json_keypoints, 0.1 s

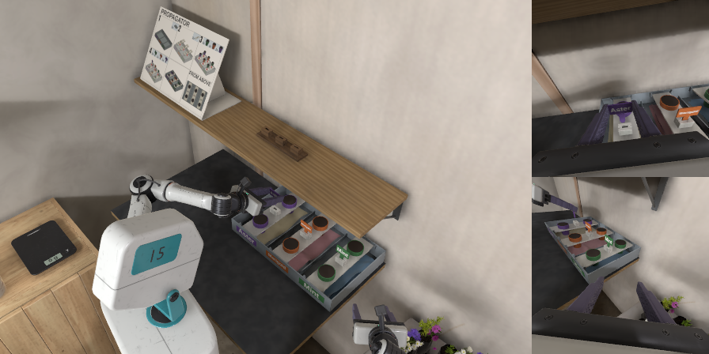R 566 -253 1017, 52 63 -57, 77 -64 0, 76. L 612 279 1035, 90 13 -43, 14 -99 0, 51. Base. Camera -77 -660 2153, 43 61 -66, 82 -57 -1
{"right": {"points": [502.6, -328.6, 1085.9, 528.8, -222.3, 1017.3, 602.4, -283.6, 1017.3]}, "left": {"points": [504.0, 264.0, 1086.2, 616.5, 244.0, 1035.2, 606.5, 314.4, 1034.9]}, "base": [0.0, 0.0, 0.000]}

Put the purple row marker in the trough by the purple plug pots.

{"right": {"points": [502.4, -328.7, 1086.0, 528.5, -222.3, 1017.4, 602.1, -283.6, 1017.4]}, "left": {"points": [504.0, 264.1, 1076.1, 616.2, 246.4, 1025.2, 606.8, 312.0, 1024.9]}}
